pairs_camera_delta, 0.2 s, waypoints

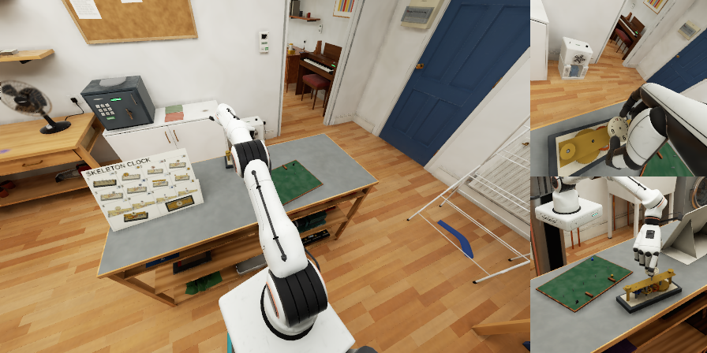R -140 -201 1104, 0 69 72, 53 -61 59, 31, tips 22 31 158, 23 102 158, 9 64 89, -14 61 79, -31 60 72. Camera 783, 0 -70 -72

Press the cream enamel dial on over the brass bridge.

position x=+0 y=+0 z=+0 rotation rx=+0.0 ry=+0.0 rz=-0.1 grip=-15 thumb thumb_x=+1 thumb_y=+12 thumb_z=-4 index index_x=+2 index_y=-10 index_z=-3 middle middle_x=+0 middle_y=+0 middle_z=+0 ring ring_x=-1 ring_y=+0 ring_z=+0 little little_x=+1 little_y=+0 little_z=+0
